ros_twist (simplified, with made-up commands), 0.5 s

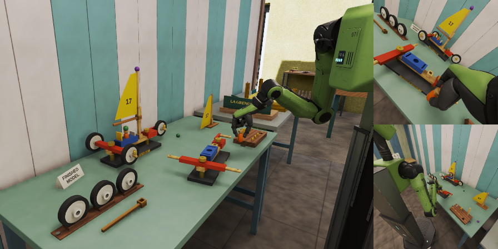R 345 -242 141, -2 1 -100, 93 -38 -2, 8, tips 15 31 124, 16 62 125, 6 45 63, -10 43 56. Base. Camera 644 724 493, -7 -95 -31, -100 6 3

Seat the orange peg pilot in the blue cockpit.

twist: {linear: {x: 0.058, y: 0.018, z: 0.003}, angular: {x: -0.01, y: -0.02, z: 0.11}}
gripper: {position: 0.000}
thumb: {thumb_x: 0.000, thumb_y: 0.000, thumb_z: 0.000}
index: {index_x: 0.000, index_y: 0.000, index_z: 0.000}
middle: {middle_x: 0.000, middle_y: 0.000, middle_z: 0.000}
ring: {ring_x: 0.000, ring_y: 0.000, ring_z: 0.000}
cmd_vel: {linear: {x: 0.000, y: 0.000}, angular: {z: -0.002}}
